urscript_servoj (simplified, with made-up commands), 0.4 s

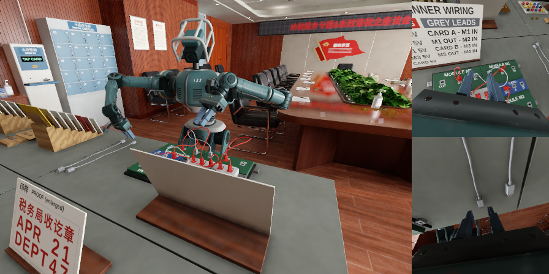R joints 104 55 -125 102 -66 85 43, 351 -290 58, -47 4 -88, -8 -100 -1, 33. L joints 69 76 -50 124 -101 67 25, 480 271 268, 66 -29 -70, -40 -92 0, 30. Torso joints 357. Base. Camera 1129 633 512, -82 -42 -38, -46 89 -1
right: servoj([1.8113, 0.9569, -2.1881, 1.7778, -1.1435, 1.4805, 0.7491])
right: rq_move(179)
left: servoj([1.2105, 1.3301, -0.8759, 2.1715, -1.7700, 1.1661, 0.4323])
left: rq_move(186)
set_torso([0.357])
set_base([0.000, 0.000, 0.0000])

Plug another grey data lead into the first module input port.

right: servoj([1.6508, 0.8113, -2.2117, 1.5212, -0.9768, 1.6043, 0.6033])
left: servoj([1.2111, 1.3306, -0.8750, 2.1722, -1.7687, 1.1663, 0.4324])
set_base([0.000, 0.000, -0.0001])
